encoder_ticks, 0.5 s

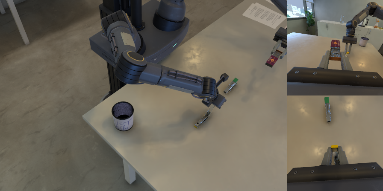R joints 27 65 45 90 -45 44 -58, 521 -54 833, 0 50 -86, 100 0 0, 17. L joints 31 60 16 55 44 87 63, 610 218 999, 9 -98 -18, -100 -10 1, 29. Torso joints 521. Base. Camera 864 -846 1923, -43 43 -79, 71 70 0
2350,2784,2558,3067,1538,2552,1388,17,2396,2726,2226,2671,2545,3040,2768,29,521,0,0,2048

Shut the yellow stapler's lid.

2415,2808,2601,3067,1571,2551,1319,10,2396,2726,2226,2671,2545,3039,2768,22,521,0,0,2048
